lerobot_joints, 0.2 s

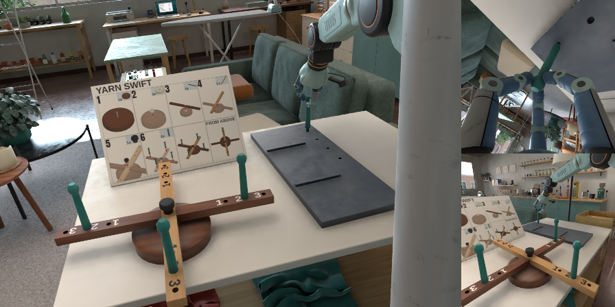R joints 7 60 45 1 37 -113, 786 -93 137, 50 -6 -87, -22 96 -19, 17, tips 0 -17 146, 15 8 146, -14 8 146. Torso joints 268. Base. Camera -224 371 531, 87 -16 -47, -23 -97 -9
{"j1.pos": 6.6, "j2.pos": 59.8, "j3.pos": 45.5, "j4.pos": 1.3, "j5.pos": 36.6, "j6.pos": -112.8, "grip.pos": 12, "thumb_x.pos": 0.0, "thumb_y.pos": -16.7, "thumb_z.pos": 145.7, "index_x.pos": 14.7, "index_y.pos": 8.4, "index_z.pos": 145.8, "middle_x.pos": -13.7, "middle_y.pos": 8.0, "middle_z.pos": 145.9, "t1.pos": 268.4, "forward.pos": 0.0, "left.pos": 0.0, "turn_left.pos": 0.0}

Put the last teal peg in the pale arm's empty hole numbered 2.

{"j1.pos": 6.5, "j2.pos": 58.6, "j3.pos": 45.1, "j4.pos": 1.2, "j5.pos": 38.2, "j6.pos": -112.7, "grip.pos": 2, "thumb_x.pos": 0.0, "thumb_y.pos": -5.7, "thumb_z.pos": 140.9, "index_x.pos": 0.4, "index_y.pos": 0.2, "index_z.pos": 138.1, "middle_x.pos": 0.7, "middle_y.pos": -0.4, "middle_z.pos": 137.4, "t1.pos": 268.5, "forward.pos": 0.0, "left.pos": 0.0, "turn_left.pos": 0.0}
